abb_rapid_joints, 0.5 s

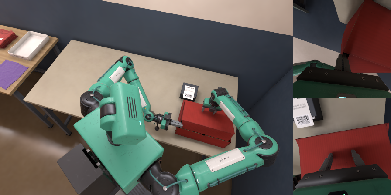R joints 102 27 -117 89 101 -66 28, 645 -126 982, 4 3 -100, 50 -86 -1, 61. L joints 74 30 -125 121 -62 -50 -44, 446 -66 965, 49 -87 0, 86 48 -19, 2. Torso joints 693. Base. Camera -41 -256 2019, 38 39 -84, 73 -68 1
T_ROB_R: MoveAbsJ [102.0,27.0,-116.8,89.1,100.6,-66.2,27.8], vmax, fine, tool0;
T_ROB_R: g_MoveTo 61.1;
T_ROB_L: MoveAbsJ [74.1,29.7,-125.2,120.9,-62.1,-50.3,-43.9], vmax, fine, tool0;
T_ROB_L: g_MoveTo 2.1;
Set_torso [692.6];
Set_base [0.0,0.0,0.0];

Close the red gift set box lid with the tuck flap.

T_ROB_R: MoveAbsJ [101.7,27.0,-116.9,89.2,100.4,-65.9,27.8], vmax, fine, tool0;
T_ROB_L: MoveAbsJ [74.8,29.6,-125.8,120.6,-62.4,-50.4,-46.9], vmax, fine, tool0;
T_ROB_L: g_MoveTo 3.1;
Set_base [0.2,0.1,0.0];
